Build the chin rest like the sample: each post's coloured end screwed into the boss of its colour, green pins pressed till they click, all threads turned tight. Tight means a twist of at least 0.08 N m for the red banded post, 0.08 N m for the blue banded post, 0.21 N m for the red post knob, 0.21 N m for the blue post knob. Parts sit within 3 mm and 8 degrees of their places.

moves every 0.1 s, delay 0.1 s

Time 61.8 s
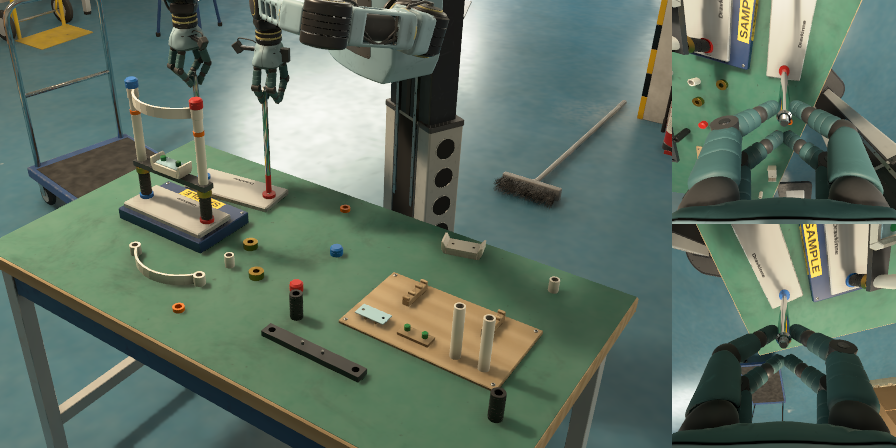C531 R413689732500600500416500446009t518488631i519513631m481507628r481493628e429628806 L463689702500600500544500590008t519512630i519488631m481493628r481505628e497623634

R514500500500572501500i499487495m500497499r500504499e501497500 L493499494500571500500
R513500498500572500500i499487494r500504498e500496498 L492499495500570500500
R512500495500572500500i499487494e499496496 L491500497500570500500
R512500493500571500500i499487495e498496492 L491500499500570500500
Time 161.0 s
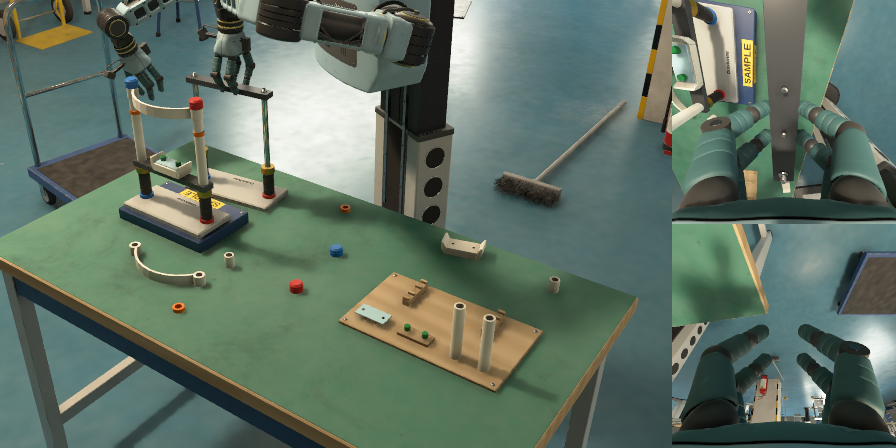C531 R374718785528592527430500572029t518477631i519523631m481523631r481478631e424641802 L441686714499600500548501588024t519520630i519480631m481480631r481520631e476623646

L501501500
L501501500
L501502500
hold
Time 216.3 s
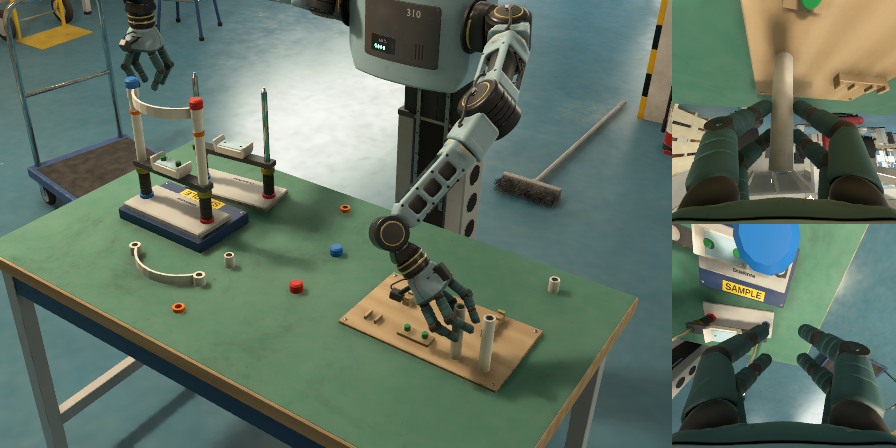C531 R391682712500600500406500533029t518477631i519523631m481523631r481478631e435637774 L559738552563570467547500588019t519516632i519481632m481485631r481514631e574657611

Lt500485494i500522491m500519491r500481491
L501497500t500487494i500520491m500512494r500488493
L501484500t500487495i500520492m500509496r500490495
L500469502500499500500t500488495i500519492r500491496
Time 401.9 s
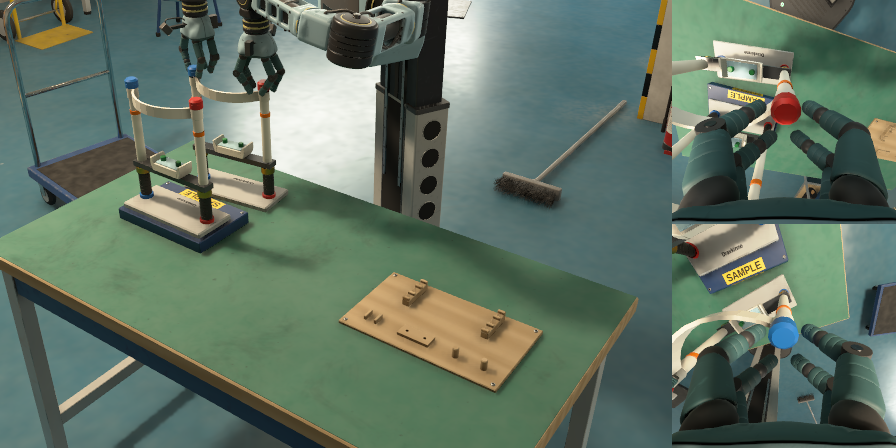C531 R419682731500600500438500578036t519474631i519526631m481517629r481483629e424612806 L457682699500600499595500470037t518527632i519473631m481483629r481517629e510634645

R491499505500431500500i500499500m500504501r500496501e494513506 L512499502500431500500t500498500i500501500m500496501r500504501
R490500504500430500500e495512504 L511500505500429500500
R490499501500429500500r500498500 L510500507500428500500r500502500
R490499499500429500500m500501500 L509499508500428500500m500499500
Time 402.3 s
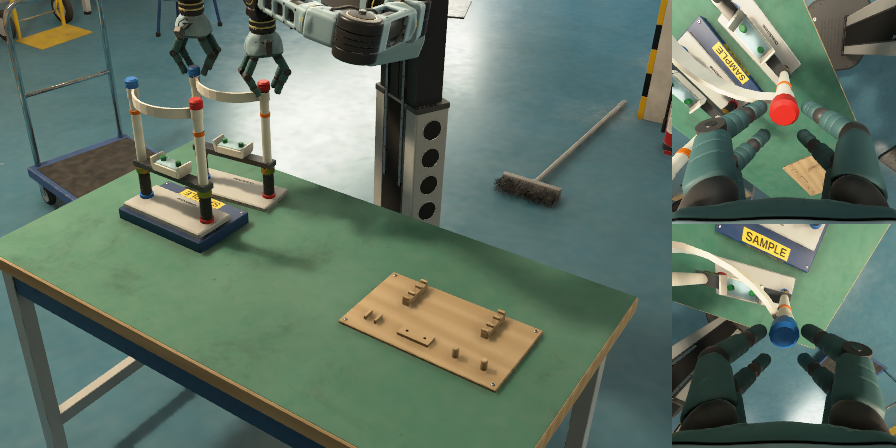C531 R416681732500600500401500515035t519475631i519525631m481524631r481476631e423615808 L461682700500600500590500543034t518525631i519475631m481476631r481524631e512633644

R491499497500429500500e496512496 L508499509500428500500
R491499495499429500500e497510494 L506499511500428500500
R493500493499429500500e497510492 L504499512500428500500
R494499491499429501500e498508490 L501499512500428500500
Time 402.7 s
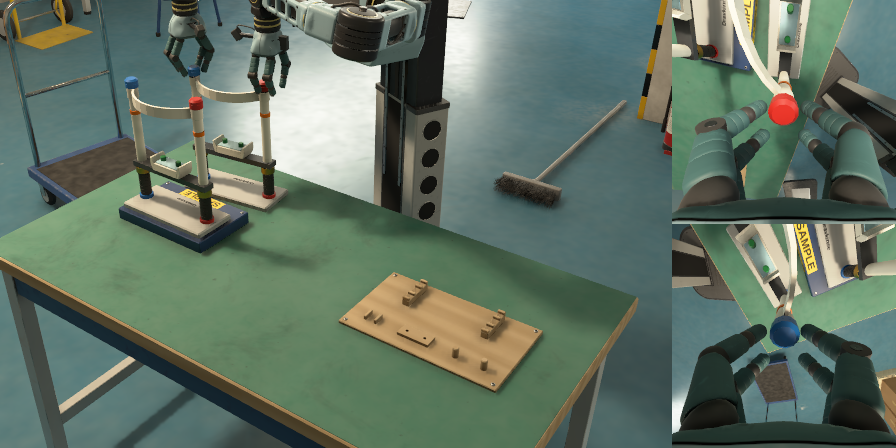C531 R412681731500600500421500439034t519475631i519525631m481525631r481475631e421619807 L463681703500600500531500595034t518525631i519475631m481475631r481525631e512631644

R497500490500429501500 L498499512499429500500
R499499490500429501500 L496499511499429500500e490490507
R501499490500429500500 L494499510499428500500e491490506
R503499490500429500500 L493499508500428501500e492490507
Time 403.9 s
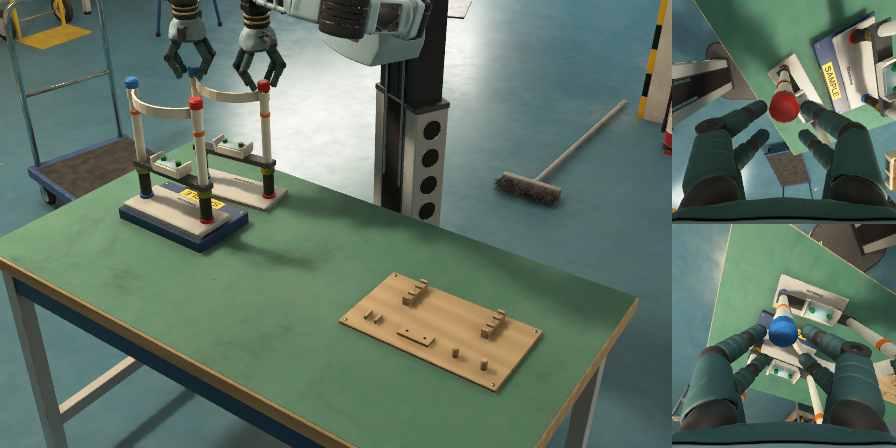C531 R415681723500600500600500493034t519475631i519525631m481525631r481475631e420626800 L457681708501600500416501446034t518525631i519475631m481475631r481525631e506622650

R511499506500429500500e499503504 L495499491499428501500
R510499507500430500500 L498499490500429501500
R508499509500433500500 L500499490500432501500
R506499509500440500500 L502499491500440500500
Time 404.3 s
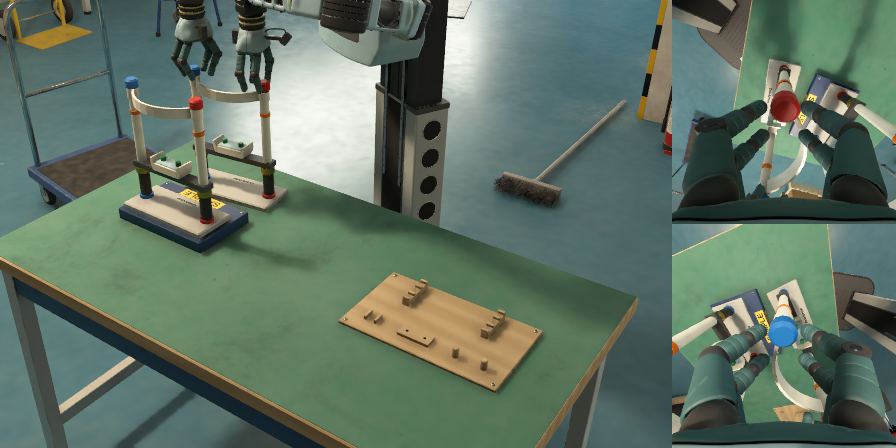C531 R418681724500600500574500567034t519475631i519525631m481525631r481475631e420627801 L454681705500600500481500402034t518525631i519475631m481475631r481525631e507620650

R504500507500459500500 L502499494500459500500
L501499497500478500500
hold
R501500501500498500500
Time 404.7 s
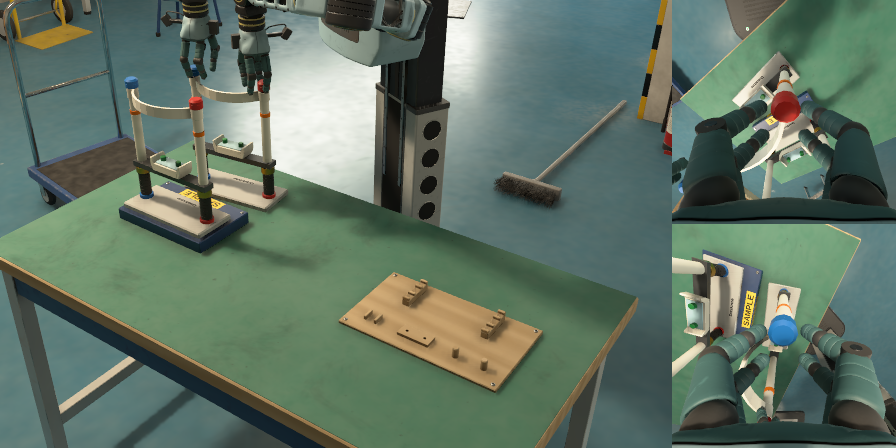C531 R420681726500600500529500596034t519475631i519525631m481525631r481475631e419629803 L455681702500600500534500406034t518525631i519475631m481475631r481525631e509618649

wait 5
L502500501
hold
hold
hold
R501499500500502500500t500508500i500492500m500493500r500507500 L501499501500502500500t500492500i500507500m500507500r500493500
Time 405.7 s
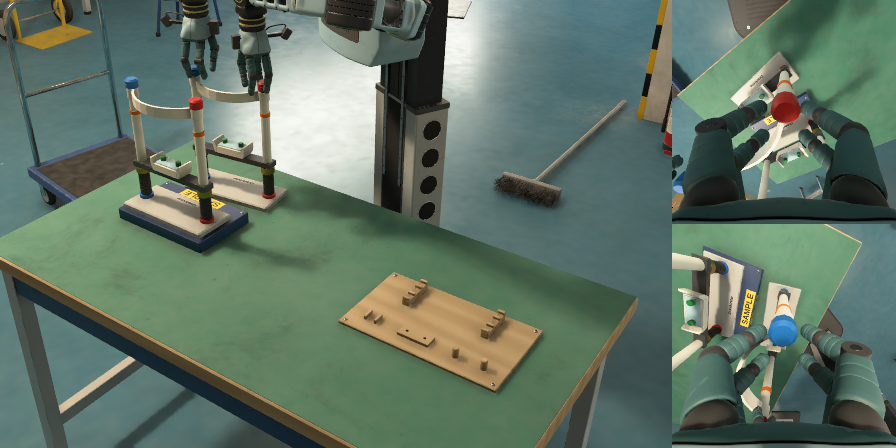C531 R420681727500600500527500596034t519475631i519525631m481525631r481475631e419629803 L455681702500600500536500407034t518525631i519475631m481475631r481525631e509618649

R501499500500503500500t500502499i500497499m500497499r500502499 L501499501500503500500t500498500i500502500m500502500r500497500
R501499499500505500500t500506498i500490497m500490498r500509498 L501499501500504500500t500494498i500509498m500509498r500491498
R500500499500508500500t500510496i500485494m500485495r500514495 L500499502500507500500t500491496i500514495m500514495r500486495
R499500498500521500500t500513496i500481493m500482494r500518494e501496496 L500500504499522500500t500488495i500518493m500518493r500483493e496499502
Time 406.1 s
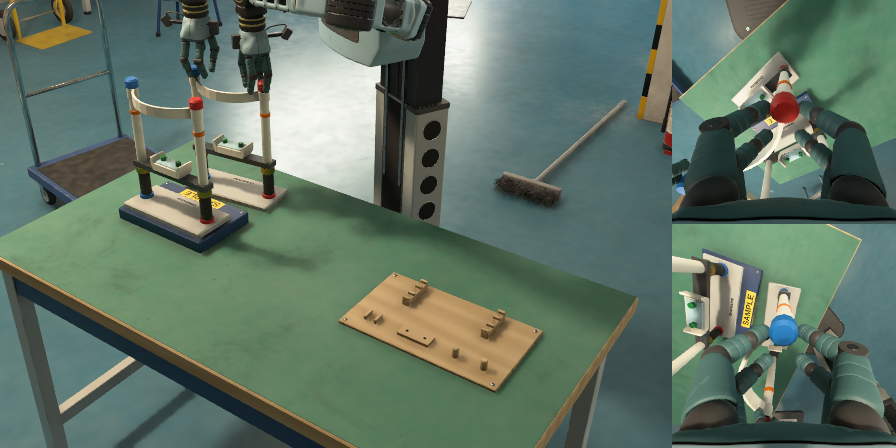C531 R420681726500600500531500595026t519479630i519521631m481518630r481481630e419629803 L455681702500600500533500405026t518521631i519479631m481481630r481519630e509619649

R498499495500538500500r500513495 L500499507499539500500m500513495
R496499494500553500500t500512496i500480493m500492497r500508497 L501499509500554500500t500487496i500519494m500509497r500491497
R494499493500563500500e502495491 L502499511500564500500m500504499r500495499
R492499495500568501500e502495493 L504499511500569500500
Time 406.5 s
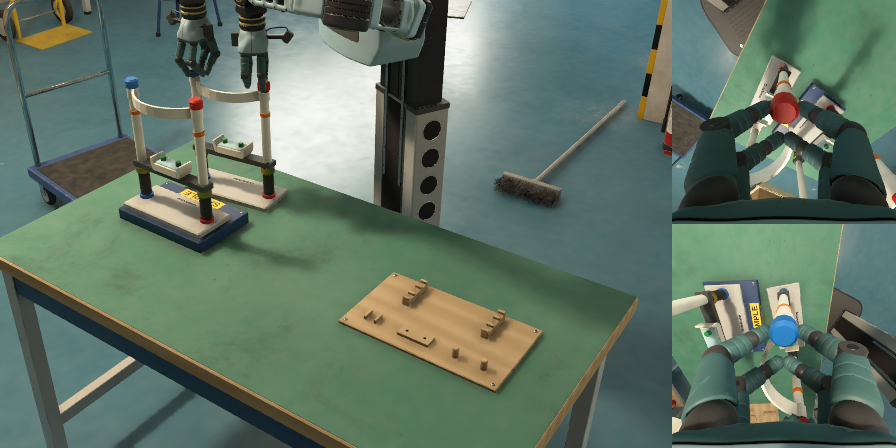C531 R418681724500600500568500573023t519480630i519520630m481506626r481493626e419628801 L455681704500600500489500401024t519520630i519480630m481494626r481507626e508619650

R491499496500571501500m500496498e503492494 L506499511500571500500i500519493
R490499498500571501500 L508499510500571500500
R490499501500571500500 L510499508500572500500
R490499503500571500500 L511499506500572500500
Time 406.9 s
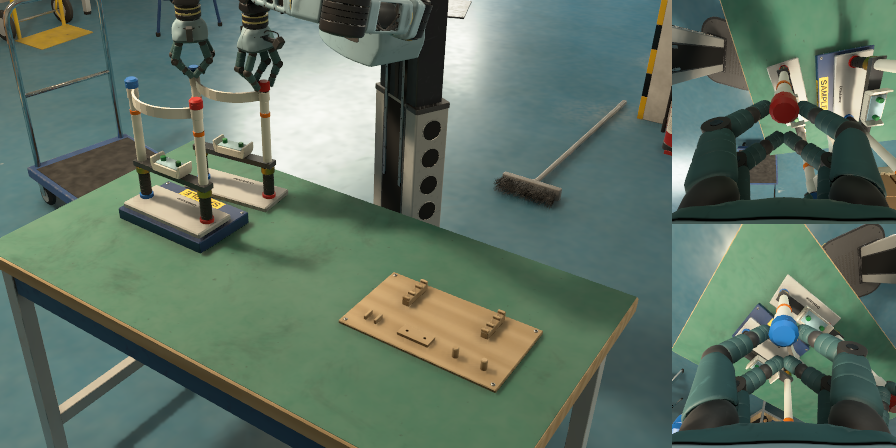C531 R415681723500600500600500503023t519480630i519520631m481506626r481493626e420626800 L456681707500600500421500438024t519520630i519480631m481494626r481506626e506622650

R491499505500571500500e501495502 L512500504500572500500e502507497
R492499507500571500500e501493504 L512500502500572500500e503506496
R493499509500571500500e501492506 L512500500500572500500
R495499510500571500500e500495507 L512499497500572500500
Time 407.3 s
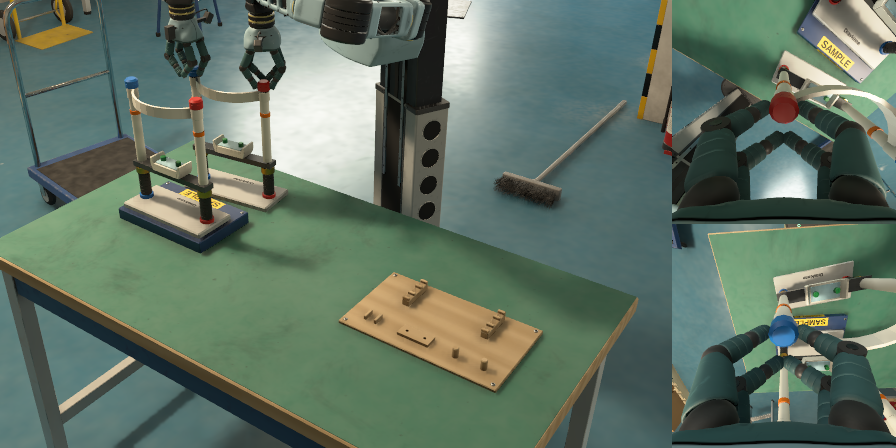C531 R412681724500600500571500430023t519480630i519520631m481506626r481493626e420625800 L460681708500600500401500516023t519520630i519480631m481494626r481506626e507624649

R497499511500571500500e501493508 L511500495500572500500
R499499512500571500500 L509499493500571500500
R502499512500572500500 L508500492500571500500
R504499512500572500500 L506500490500572500500
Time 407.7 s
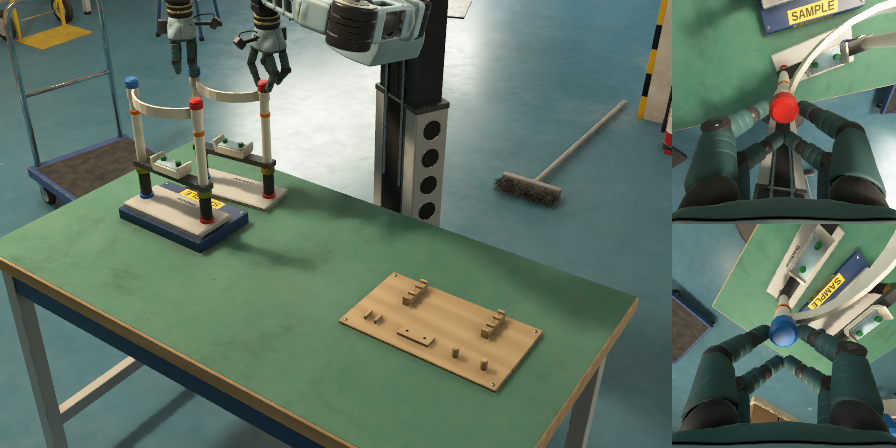C531 R410681728500600500499500400023t519480630i519520631m481506626r481493626e421622803 L463681706500600500443500582023t519520630i519480631m481494626r481506626e510627646

R506499511500571500500e502492508 L504500490500572500500
R508499510500571500500e503490507 L501499489500572500500e506506496
R510499508500571500500e503489505 L499500490500572500500e504505498
R511499506500571500500e503490503 L497500490500572500500
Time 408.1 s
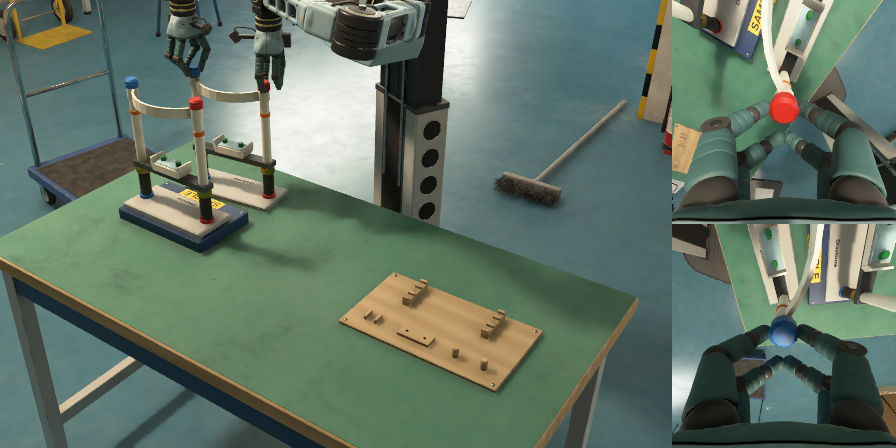C531 R412681731499600500427499432023t519480630i519520631m481506626r481493626e421620807 L464681703500600500521500598023t519520630i519480631m481494626r481506626e512631644

R512499504500571499500e503491501 L495500491500572500500
R513500502500571499500e504489499 L493500493500572500500
R513500500500571500500e505488497 L491500495500572500500
R512500498500571500500e505488494 L490500497500572500500
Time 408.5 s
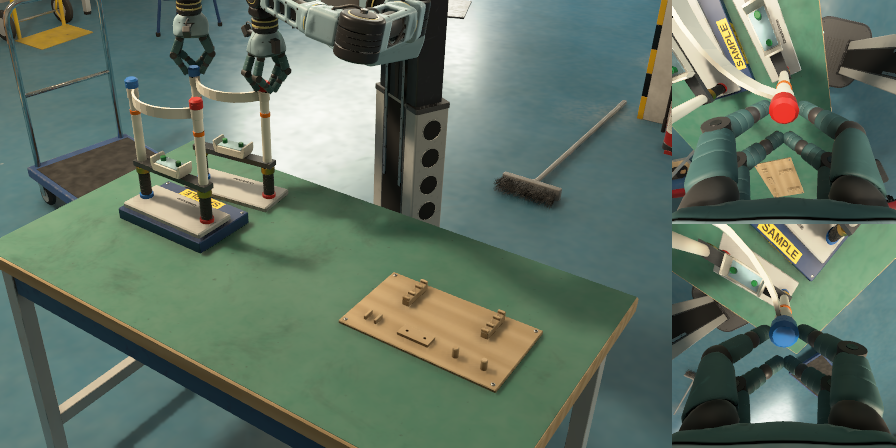C531 R415681732500600500400500506023t519480630i519520631m481506626r481493626e422616808 L462681700500600500586500552023t519520630i519480631m481494626r481506626e513632644

R511499496500571500500e505489492 L490500499500572500500
R510500494500568500500e506489490 L490500501500569500500
R508500493500562500500e506490490 L491500503500562500500
R505500495500543500500 L494500503500543500500
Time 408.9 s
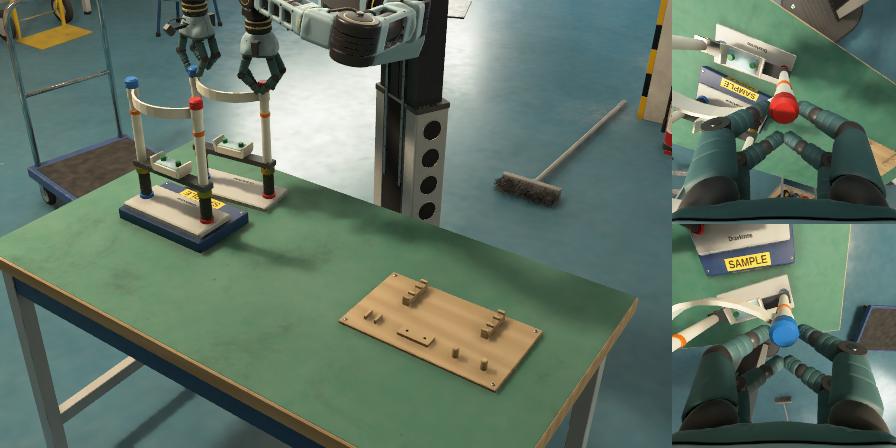C531 R419681731500600500434500575023t519480630i519520631m481506626r481493626e424612806 L458681699500600500597500475023t519520630i519480631m481494626r481506626e511634645

L497500502499524500500
hold
hold
R501499501500501500500 L501500500500500500500
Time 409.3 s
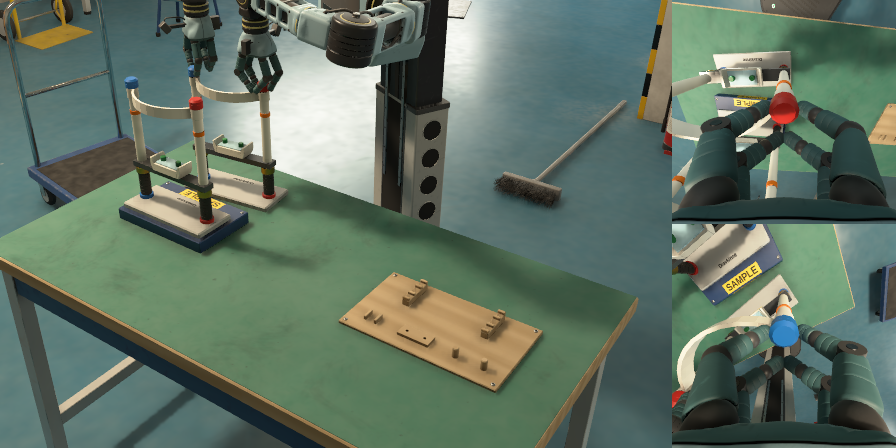C531 R419681730500600500457500590023t519480630i519520631m481506626r481493626e425610804 L457681700500600499585500448023t519520630i519480631m481494626r481506626e509635645

hold
hold
hold
R501500501499498500500t500506499i500489497m500498499r500502499 L501500501500498500500t500494499i500510497m500502499r500498499
R501500501499497500500t500501500i500501500m500499500r500499500 L501500501500497500500t500501500i500501500m500501500r500501500
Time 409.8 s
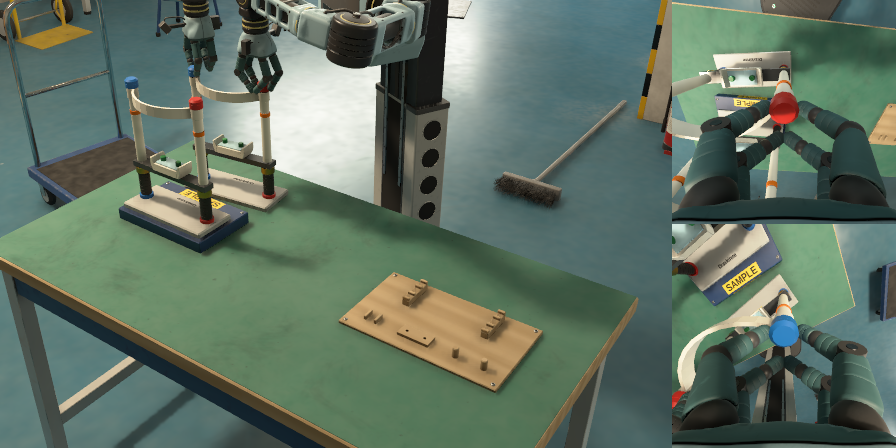C531 R419681730500600500458500591023t519480630i519520631m481506626r481493626e425610804 L457681700500600500585500448023t519520630i519480631m481493626r481506626e510635645

R501500501500495500500t500498500i500502500m500502500r500498500 L501500500500496500500t500502500i500498500m500498500r500502500
R500500502500492500500t500496500i500504500m500504501r500496501 L502500500500492500500t500504500i500496500m500496501r500504501
R499500503500478500500m500504500r500497500 L504500499500478500500i500496500m500495500r500504500
R497499506500462500500t500498500 L507499499499462500500
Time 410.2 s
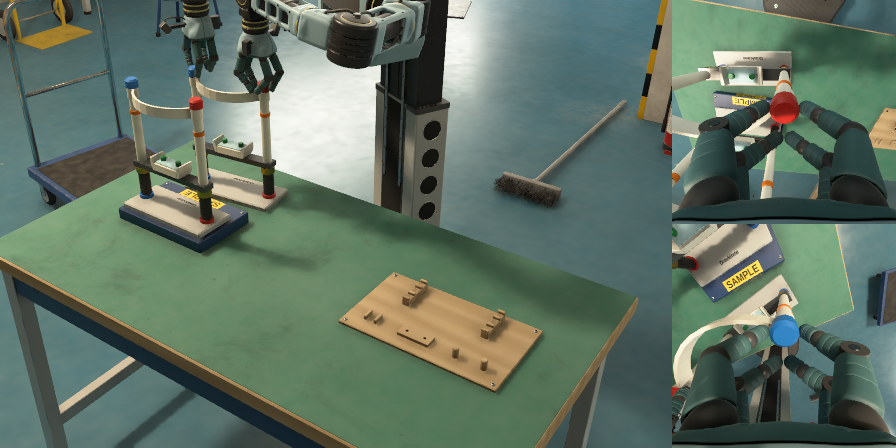C531 R419681730500600500452500588030t519477630i519523631m481508627r481490626e425611805 L457682700500600500589500454030t519524631i519477631m481491627r481509627e510635645

R495499507500447500500m500510502r500491502e495510506 L510499500499446500500t500499500i500499500m500490502r500510502
R493499507500437500500m500512503r500489503e495510506 L512499501499436500500t500500501m500489503r500511503
R491500506500432500500t500500501m500512504r500489504e495511505 L512499502500431501500t500501500m500489503r500511503
R490499504500430500500t500499501e495512503 L512499504500429501500t500501500i500499500m500493502r500507502
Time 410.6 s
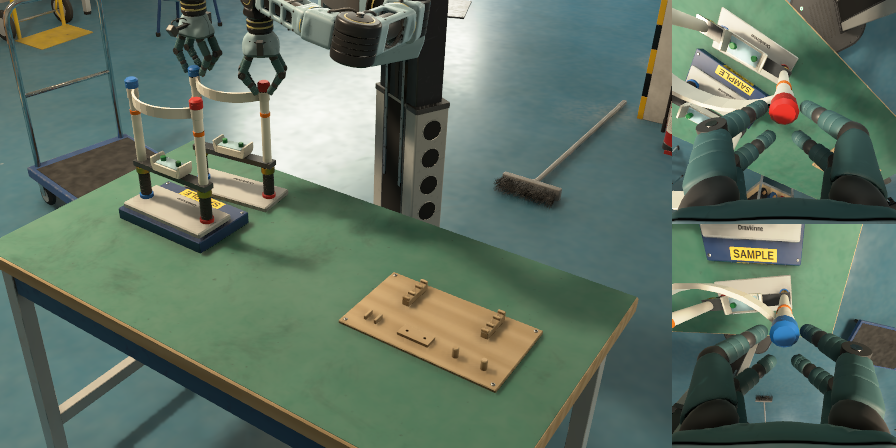C531 R417681732500600500411500546032t519476630i519524631m481518629r481482629e424613807 L460681699500600499599500512032t519524631i519476631m481481629r481519629e511634644

R489499501500429500500m500505502r500495502e495513501 L510499506500428501500r500505502
R489499499500429500500e495513498 L509499508500428500500m500497501
R490499497500429500500m500502500e496512496 L507499510500428500500
R491499495500429500500e497510494 L506499511500429500500
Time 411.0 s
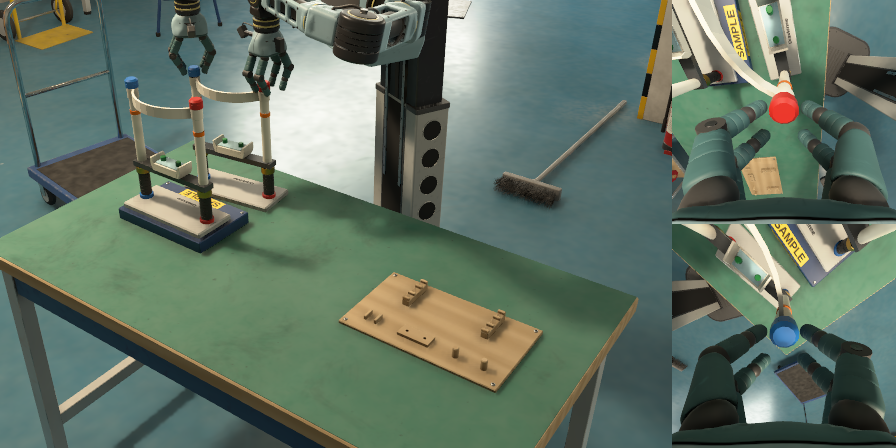C531 R414681732500600500405500468033t519475631i519525631m481524631r481476631e422617808 L463681701500600499560500580034t519525631i519475631m481476631r481525631e513632644

R493500493500429500500e497510492 L504499512500428500500
R494499491499429500500e498508490 L502499512500428500500
R497500491500429500500 L499500512500428501500
R499499490500429500500 L496500511500428501500e492490506
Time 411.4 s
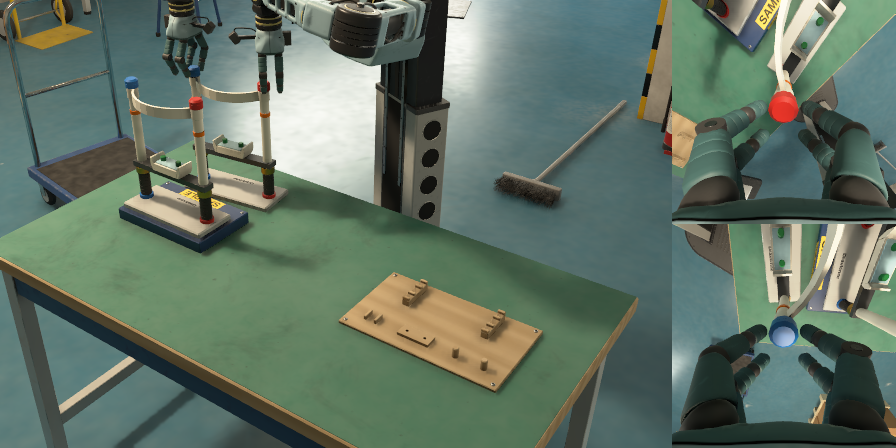C531 R411681729500600500458500409033t519475631i519525631m481525631r481475631e421620806 L464681705501600499482501598034t519525631i519475631m481475631r481525631e511630645

R501500490500429501500 L494499510500428501500
R503499489499429501500 L493499508500428500500
R506500490499429500500e500506490 L492499507500429500500
R507499491500429500500 L491499505500429500500
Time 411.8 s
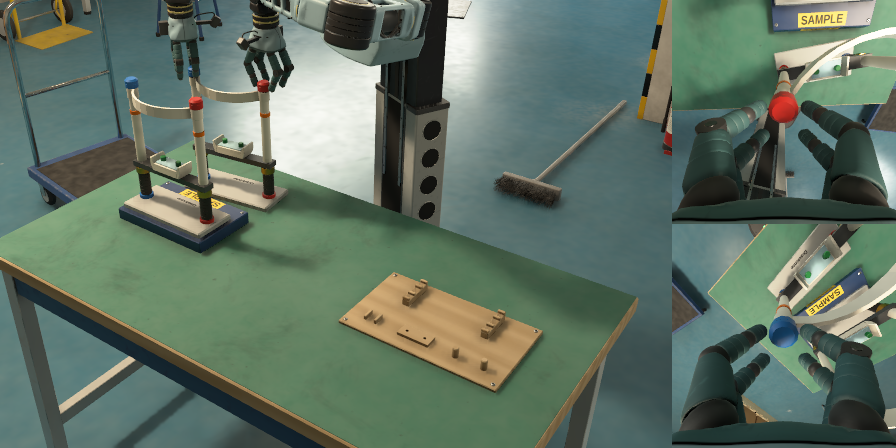C531 R411681726500600500536500407033t519475631i519525631m481525631r481475631e420623802 L462681708500600500416500555034t519525631i519475631m481475631r481525631e509627647

R509499493500429500500 L490499502500428501500
R510499494500429500500 L490499500500428501500e495491506
R512499497500429500500 L490499498500428500500e497489505
R512499499500429500500 L491499496500428500500
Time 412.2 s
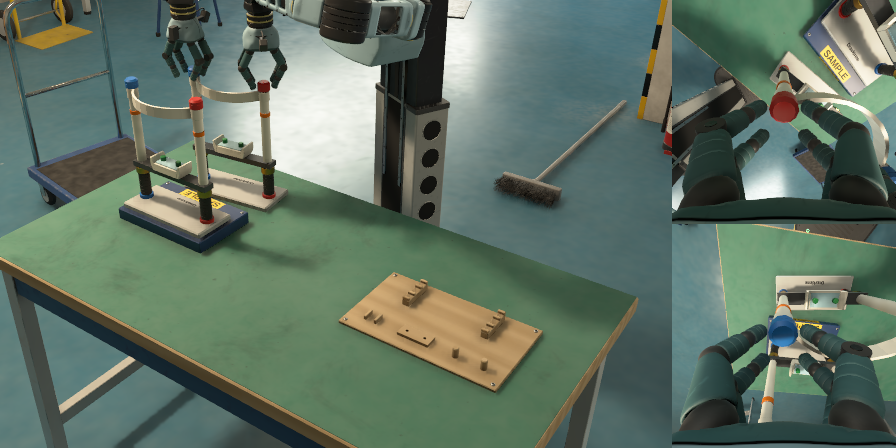C531 R413681723500600500592500462033t519475631i519525631m481525631r481475631e420625800 L458681708500600500403500477034t519525631i519475631m481475631r481525631e507624649

R512500502500429500500e499504500 L492499494500428500500
R512499503500429500500e499504502 L493499492499429500500
R511500505499429500500e499503504 L495499491499429501500
R510499507500429500500e498506506 L497499490499429501500
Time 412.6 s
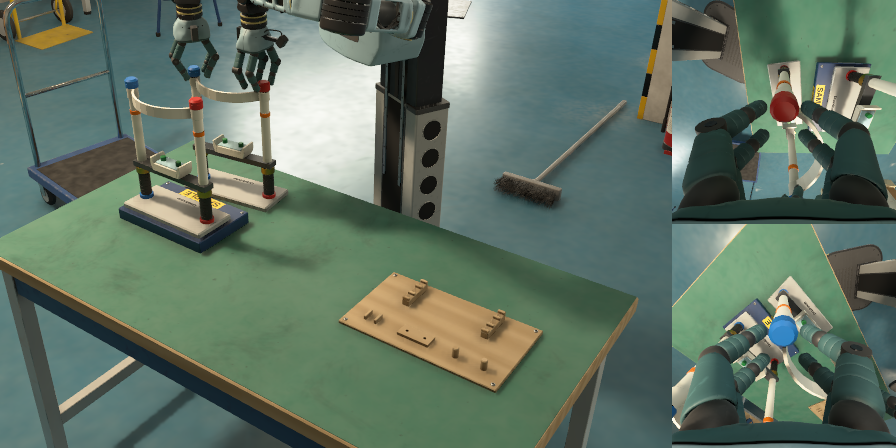C531 R417681723500600500591500540033t519475631i519525631m481525631r481475631e420627800 L455681706501600500450500413034t519525631i519475631m481475631r481525631e507621650

R508499509500432500500e498505507 L500500490500432501500
R507499509500439500500e498505507 L501499491500438500500
R505500507500457500500e499503505 L502500494500457500500
L502499497500476500500
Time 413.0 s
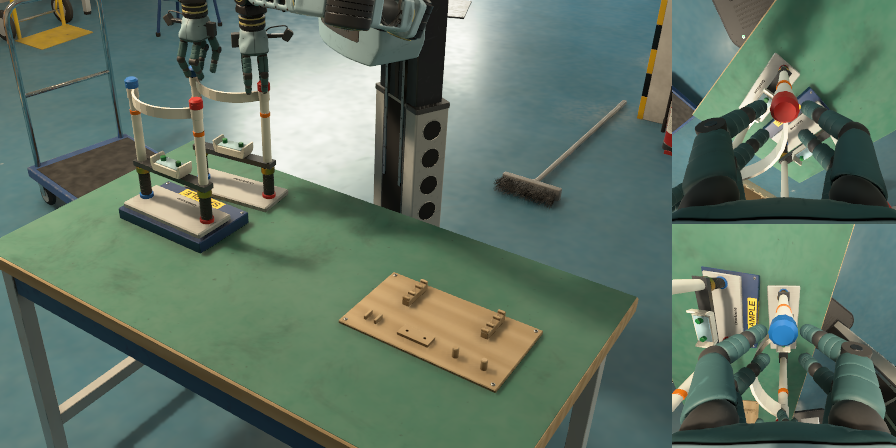C531 R419681726500600500540500592033t519475631i519525631m481525631r481475631e419628802 L455681703500600500523500403034t519525631i519475631m481475631r481525631e509619650

hold
hold
hold
hold
R500499500500502500500t500511500i500490500m500489500r500511500 L500500501500502500500t500489500i500511500m500511500r500489500
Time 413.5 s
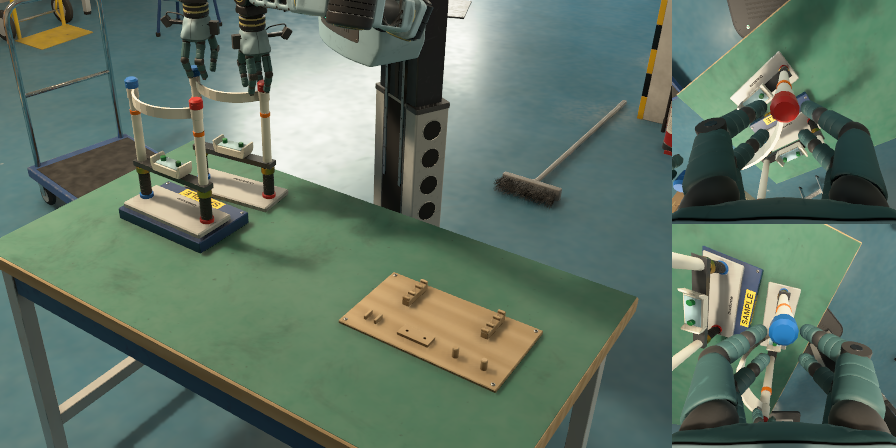C531 R420681726500600500527500596033t519475631i519525631m481525631r481475631e419628803 L455681702500600500536500407034t519525631i519475631m481475631r481525631e510618650

R500499500500503500500t500504499i500495499m500495499r500505499 L500500501500504500500t500497499i500505499m500505499r500494498
R500499500500505500500t500504500i500497500m500497500r500504500 L500500501500505500500t500501500i500503500m500503500r500496500
R500500500500508500500t500500499i500501500m500495500r500505500 L500500502500508500500t500501500i500499500m500505500r500495500
R499500498500521500500m500496501 L500499504500522500500m500504500r500496500
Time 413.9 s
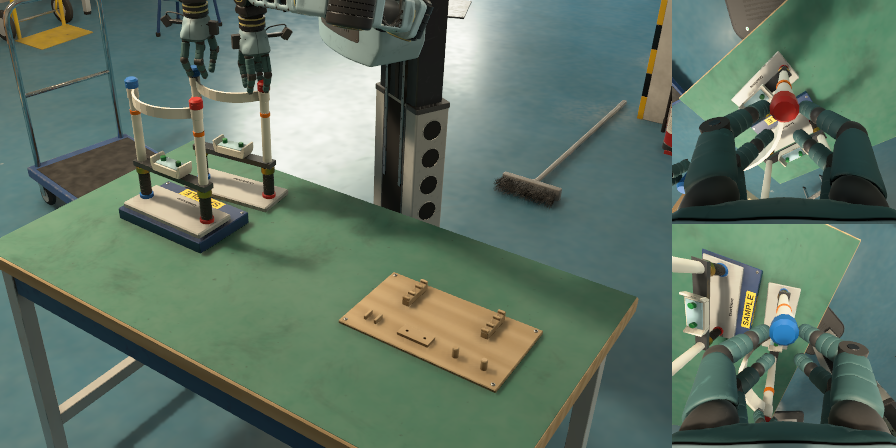C531 R420681726500600500531500595027t519479631i519522631m481519631r481481631e419628803 L455681702500600500532500405028t519523631i519478631m481481631r481519631e509618650

R498500496500538500500m500496500 L500500507500538500500m500504500r500496500
R496500494500554500500t500505499i500493498m500496498r500504498e502495493 L501500509500554500500t500496499i500507499m500504499r500495499
R494499494500563500500t500510497i500485495m500490495r500510495 L502500511500564500500t500490497i500515496m500511496r500489496
R492499495500568500500t500514495i500479492m500484492r500516492 L505500511500569500500t500486495i500521492m500517492r500483492
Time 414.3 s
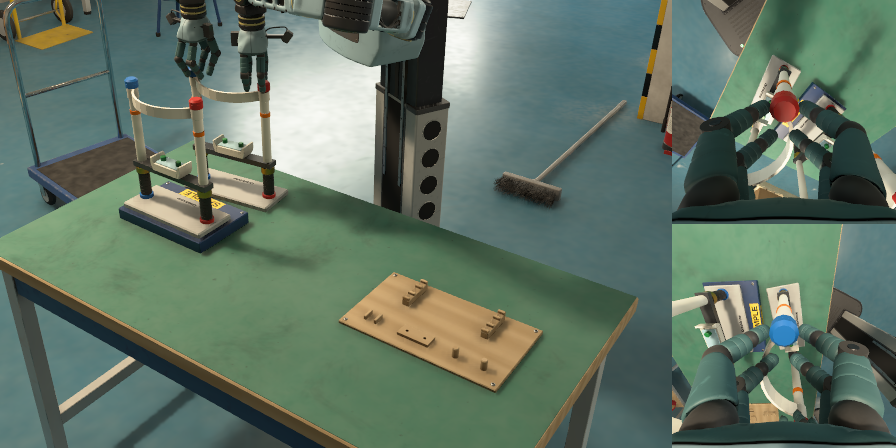C531 R418681724500600500568500573026t519479631i519521631m481514630r481487630e419628801 L454681704500600500489500401026t519522631i519479631m481486630r481513630e508620650

R491499496500570501500t500514495 L507499511500571500500i500521492r500485493e496505500
R490499498500571501500m500491496r500509496 L509499510500571500500t500487495i500522491m500510495
R490499500500571501500i500480493e502493498 L510499508500572500500t500487496m500509496
R490499503500571500500m500493497 L511499506500572500500
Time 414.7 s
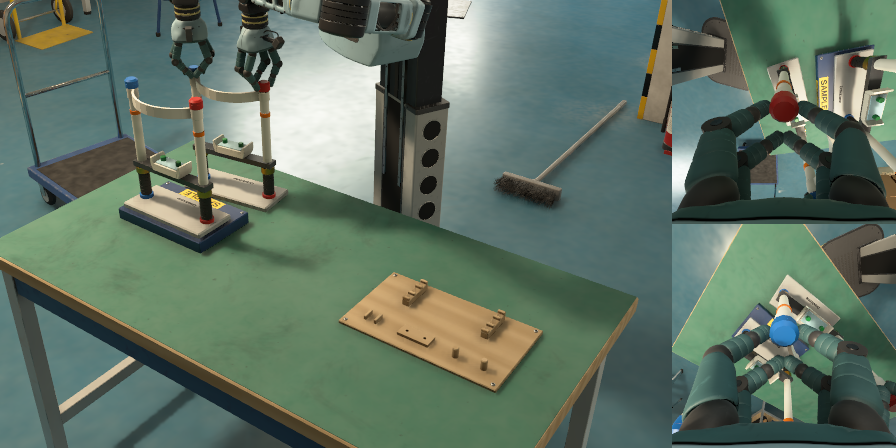C531 R415681723500600500600500503024t518481630i519520631m481506627r481494627e420627800 L456681707500600500421500439024t519520630i519480631m481494627r481505627e506622650

R491499505500571500500 L512499504500572500500
R492499507500571500500 L512500501500572500500
R493499508500571500500e501493505 L512500499500572500500
R495499510500571500500 L512500497500572500500
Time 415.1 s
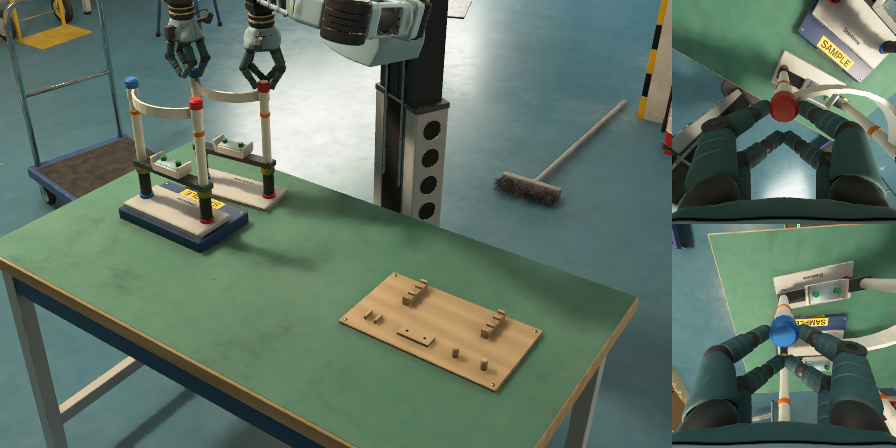C531 R412681724500600500571500430023t518481630i519520631m481506627r481495627e420625800 L460681708500600500401500516024t519520631i519480631m481494627r481505627e507625649

R497499511500572500500 L511499495500572500500e508507494
R499499512500572500500 L509500492500571499500e509507493
R501499512500571500500 L507500491500572500500e509506494
R503499512500571500500 L505500490500572500500
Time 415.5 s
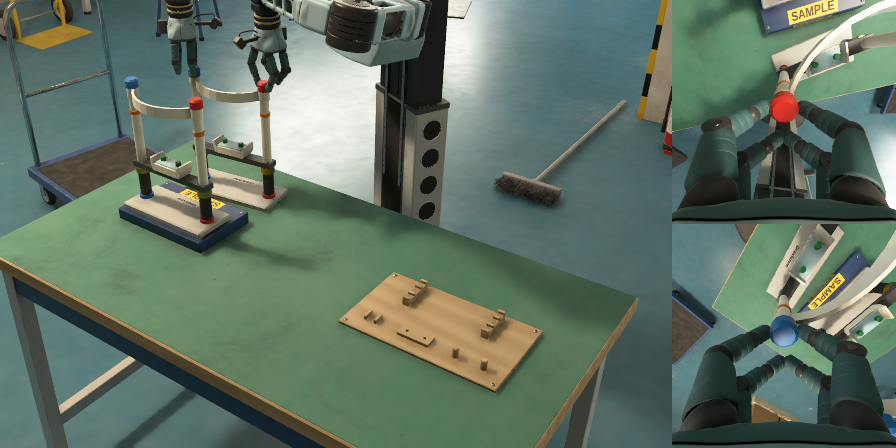C531 R410681728500600499498499400023t518481630i519520631m481506627r481495627e420623804 L463681706500600500444500583024t519520631i519480631m481494627r481505627e509628646

R505499511500571500500 L503500490500572500500
R507499509500571500500e502492506 L501500489500572500500
R509499508500571499500e503490505 L498500490500572500500
R510499507500571499500e504489503 L496500490500572500500
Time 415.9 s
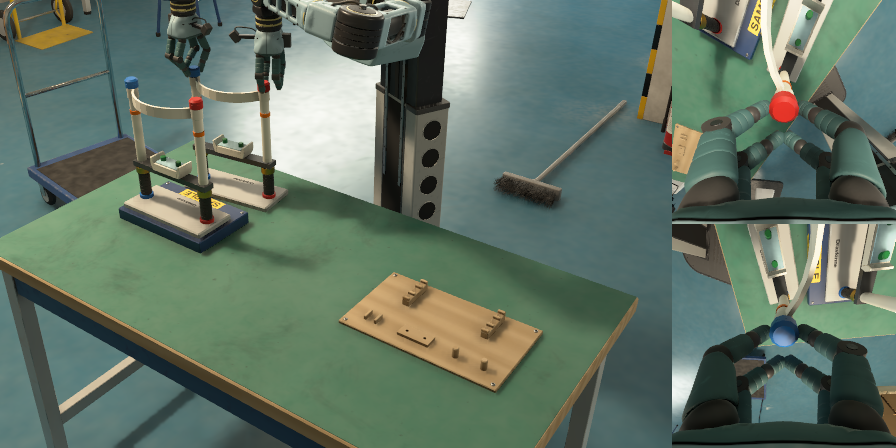C531 R412681731499600500427499432023t518481630i519520631m481506627r481495627e421620807 L464681703500600500522500598024t519520631i519480631m481494627r481505627e512630644

R511500505500571499500e504489502 L494500491500572500500
R512500502500571500500 L492500493500572500500
R512499500500572500500 L491500495499572500500
R512500498500572500500e505489494 L490500497500572500500
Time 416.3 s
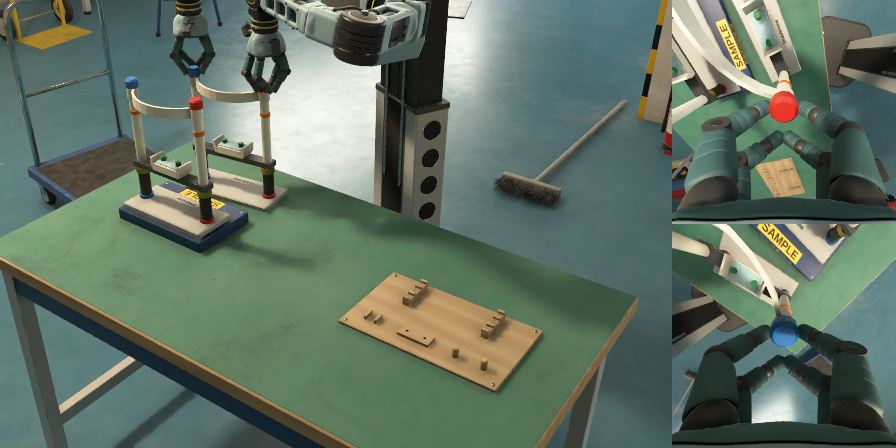C531 R415681732500600500400500505023t518481630i519520631m481506627r481495627e422616808 L462681700500600500586500551024t519520631i519480631m481494627r481505627e513633644

R511499496500571500500e505488493 L490500499500571500500e493503504
R509500495500568500500e506488491 L490500502500568500500e491502504
R508499494500561500500e505490490 L491500503500562500500e491501504
R505500496500543500500e504493493 L494500503500544500500
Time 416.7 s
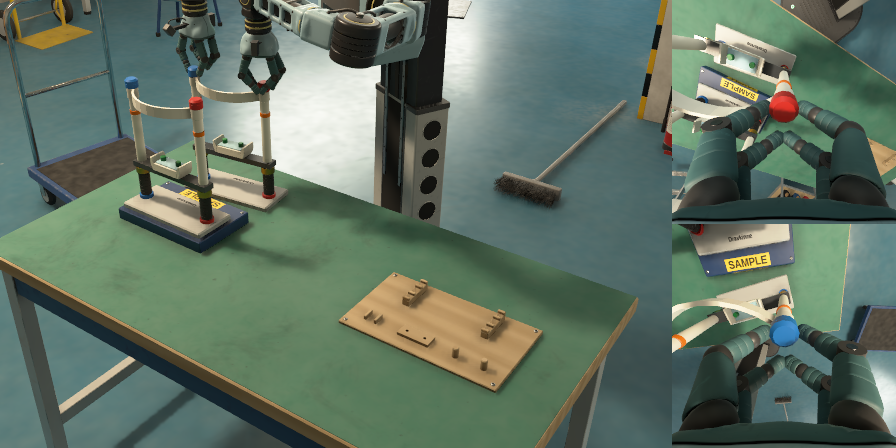C531 R419682731499600500434500575023t518481630i519520631m481506627r481495627e424613806 L458681699500600500597500475024t519520631i519480631m481494627r481505627e511634645

hold
R502500500499509500500
hold
R501499501
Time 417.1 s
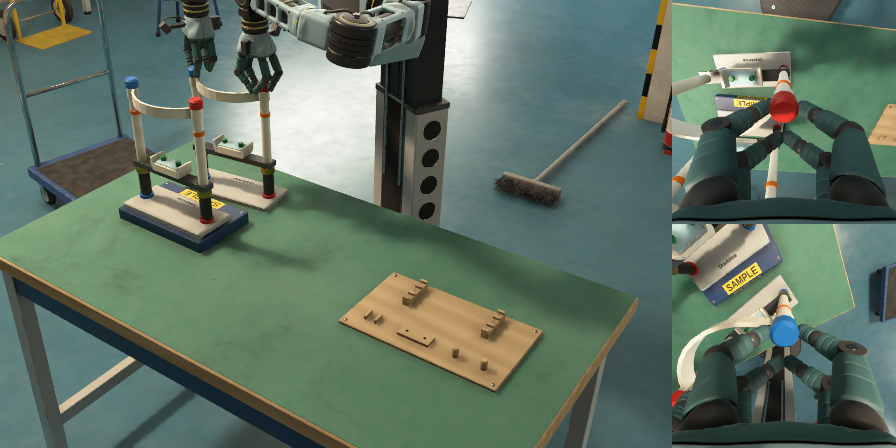C531 R419682730499600500458500591023t518481630i519520631m481506627r481495627e425611804 L457681700501600500585500448024t519520631i519480631m481494627r481505627e509635645

hold
R501499501500499500500t500507498i500490497m500496498r500504498 Lt500494498i500511496m500505498r500495498
R501499501500498500500t500501500i500501500m500499500r500499500 L501500501500498501500t500499500i500499500m500501500r500501500
R500499502500496500500t500498500i500502500m500502500r500498500 L501500501500496501500t500502500i500498500m500498500r500502500
R500500502500495500500t500496500i500504500m500504500r500496500 L502500501500495500500t500504500i500496500m500496500r500504500
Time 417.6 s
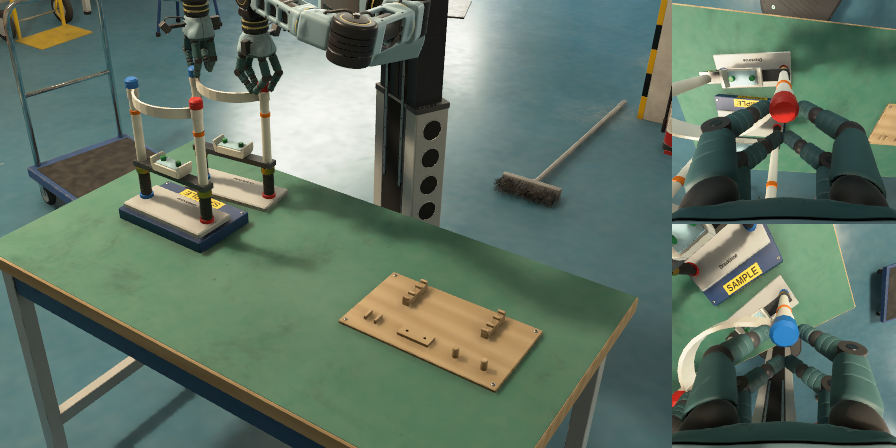C531 R419681730499600500457500590025t518480631i519521631m481507627r481494627e425611805 L457681700500600500586500448025t519521631i519479631m481493628r481506628e510635645

R499500503500486500500t500494500i500505500m500511502r500489502 L503500500499486500500t500506500i500495500m500488501r500512501
R498500505500470500500t500494500i500504500m500513503r500486503 L505499499499470500500t500506500m500486502r500514502
R496499506500454500500t500499500i500501500m500512503r500487503 L508499499500453500500t500501500i500499500m500488503r500513503
R494499507500441500500i500499500m500509502r500491502e495510507 L511499500500440500500m500492502r500508502
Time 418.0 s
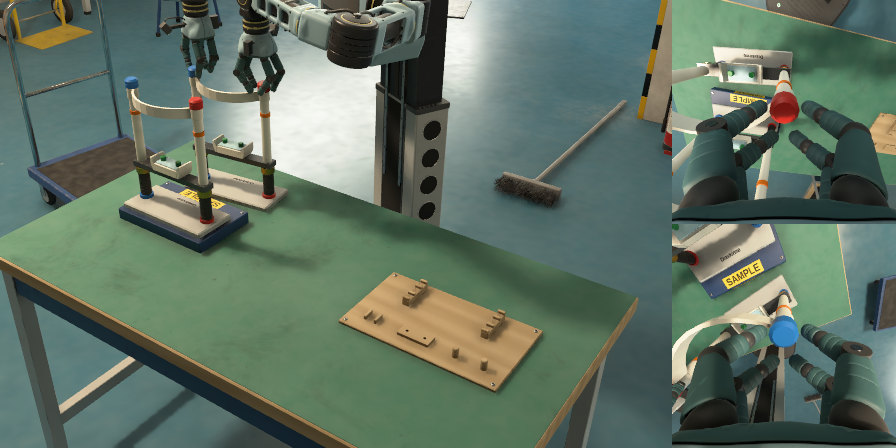C531 R419682730500600500444500583036t518474631i519526631m481515629r481485629e424612805 L457682699500600500592500462036t519527631i519474631m481484629r481516629e510635645

R492499506500434500500e495511506 L512499501500433500500t500498500r500505501
R490499505500430500500r500497501e495511504 L512499503500430500500m500497501
R490499503500429500500e495512502 L511499505500429500500
R489499500500429500500e496511499 L510499507500428500500
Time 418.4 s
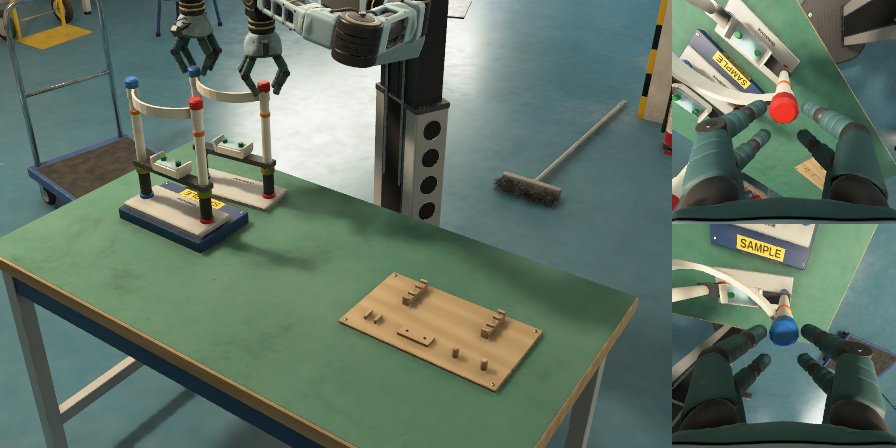C531 R416681732500600500404500527034t518475631i519525631m481524631r481476631e423615808 L461681699500600500595500531035t519525631i519475631m481476631r481524631e512634644

R490500498500429500500e496512496 L508500509500428500500
R491499496500429500500e497511494 L507500510500428500500
R492500494500429500500e497511493 L505499511500428500500e495491504
R493499492500429500500m500501500e497510491 L503499512500428500500e495490505
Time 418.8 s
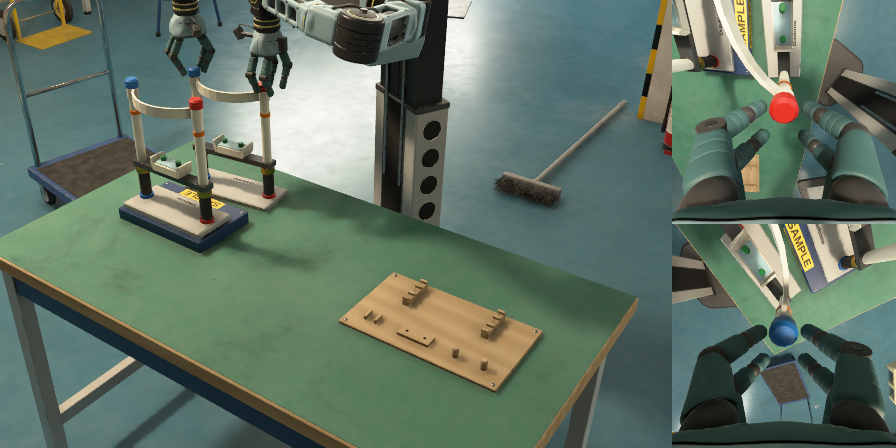C531 R413681732500600500414500449034t518475631i519525631m481524631r481475631e421619808 L463681702500600500542500591034t519525631i519475631m481476631r481524631e513632644

R495499491500429500500e498510490 L500499512500428500500
R498499490499429500500e498509489 L497499512500428500500
R500500490499429501500e499507490 L495499511500428500500
R502499489499429501500 L494499510500428500500
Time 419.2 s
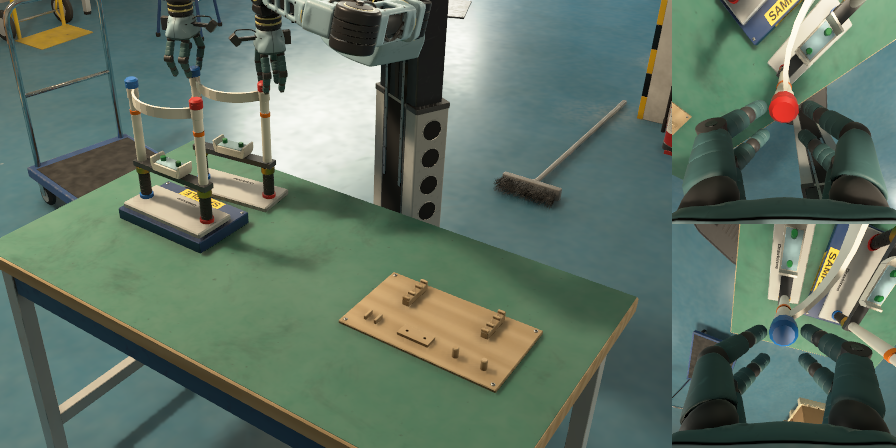C531 R411681729501600500477500403034t518475631i519525631m481525631r481475631e421622805 L463681705500600500463500593034t519525631i519475631m481475631r481524631e511628646

R504500490500429501500 L493500508499429500500
R507499490500428500500 L491499506499429500500
R508499492500429500500e500506491 L490499503499428501500
R510499494500429500500e500504493 L489499501500428501500
